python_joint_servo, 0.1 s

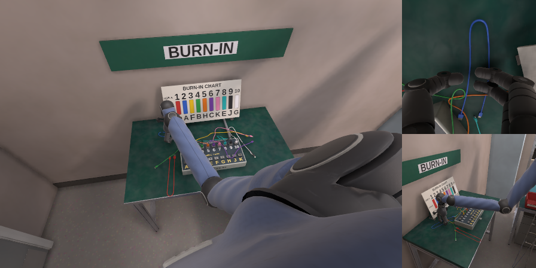R joints 22 2 5 76 6 -98 42, 838 -322 18, 1 1 -100, 58 -81 -1, 20, tips 0 -22 159, 15 21 160, -15 20 160. Torso joints 942. Base. Head -35 50. Camera 120 -49 953, 52 -37 -77, -57 -82 0
arm.servo_j([0.390, 0.042, 0.092, 1.335, 0.109, -1.717, 0.741])
arm.gripper.move(0.020)
arm.move_thumb(0.000, -0.022, 0.159)
arm.move_index(0.015, 0.021, 0.160)
arm.move_middle(-0.015, 0.020, 0.160)
torso.move(0.942)
base.move(0.000, 0.000, 0.000)
head.move(-0.610, 0.874)

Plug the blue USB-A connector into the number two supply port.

arm.servo_j([0.388, 0.042, 0.093, 1.327, 0.107, -1.704, 0.737])
arm.move_index(0.015, 0.020, 0.161)
arm.move_middle(-0.015, 0.021, 0.161)
head.move(-0.607, 0.873)
